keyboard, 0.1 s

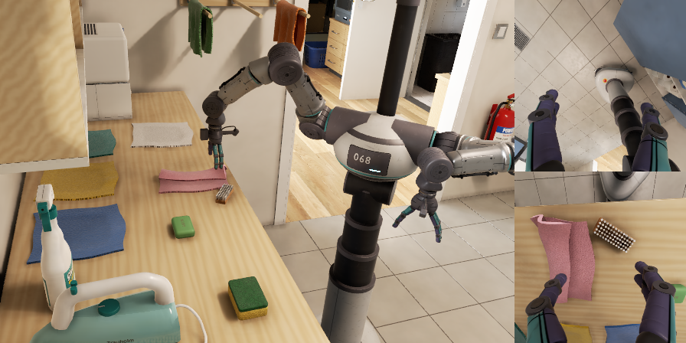R -89 619 1230, -1 100 4, 36 4 -93, 73, tips 0 -42 96, 8 42 97, -8 42 97. L 408 610 897, 0 100 0, -89 0 45, 83, tips 0 50 96, 8 -49 97, -8 -49 97. Camera 740, 3 47 88, 100 -6 0

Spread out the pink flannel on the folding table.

R> a18 f7 w1 i3 e2 j1 x19 thumb 0 3 0 index 0 -4 0 middle 0 -3 0
